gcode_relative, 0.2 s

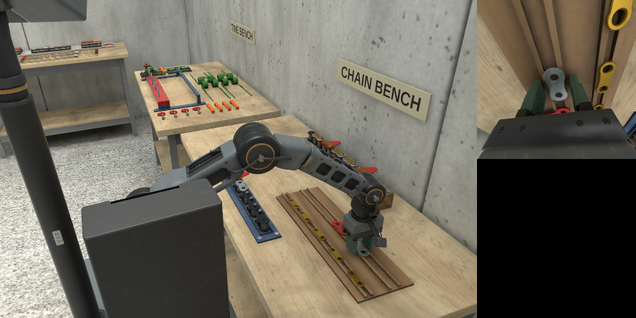R -57 -560 30, 0 0 -100, 6 100 0, 44. Base. Camera -707 47 770, 82 -31 -47, -38 -93 -4

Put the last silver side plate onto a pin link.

G91 G1 X0.0 Y-0.1 Z-0.4 A0.0 B0.0 C0.0 S20.8
